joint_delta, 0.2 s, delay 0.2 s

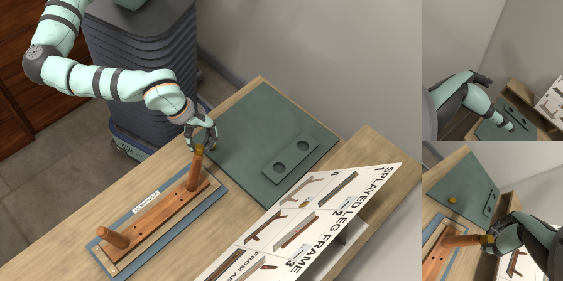R joints 35 78 -23 92 104 -75 -20, 514 -447 214, 16 -35 -92, 65 74 -17, 17, tips 13 22 105, 18 52 106, 4 52 105. L joints 116 57 -104 137 51 -80 -140, 458 23 353, 48 -79 -39, -80 -57 18, 81, tips 13 10 103, 18 -89 104, 3 -89 105. Torso joints 305. Camera 769 -854 1012, -25 46 -85, 86 51 2

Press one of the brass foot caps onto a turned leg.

R510489493478521486496484t503521493i499486496m500494498
